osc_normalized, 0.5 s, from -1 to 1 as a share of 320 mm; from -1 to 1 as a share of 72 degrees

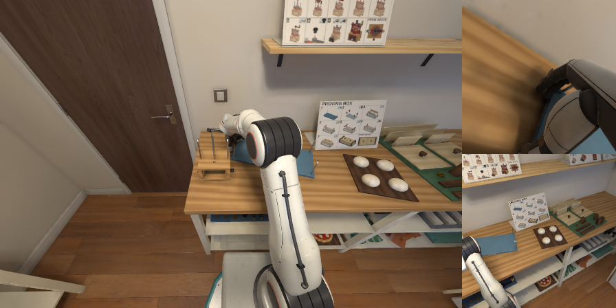R 780 146 901, 0 -5 -100, 98 -21 1, 111, tips 20 0 176, 34 133 178, 7 131 178, -14 57 94, -31 56 85. Base. Head 0 44. Camera 25 158 1563, 72 0 -70, 0 -100 0

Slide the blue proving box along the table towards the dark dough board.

[-0.038, -0.119, -0.002, 0.000, 0.000, 0.000, -0.61, 0.000, 0.000, 0.000, 0.000, 0.000, 0.000, 0.003, 0.004, 0.003, 0.000, 0.000, 0.000, 0.000, 0.000, 0.000, 0.000, 0.000, 0.000, 0.000, 0.000]
